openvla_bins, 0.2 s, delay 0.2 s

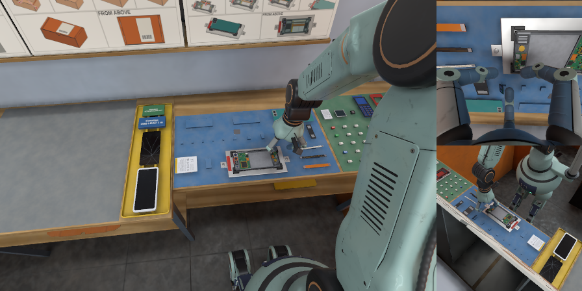R 221 0 728, 2 52 86, -91 -34 23, 41, tips 0 -28 133, 25 14 133, -24 14 133. Base. Camera 1488, 0 -53 -85

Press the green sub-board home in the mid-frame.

129 133 134 127 127 129 53 128 126 129 124 126 127 131 126 126 128 128 128
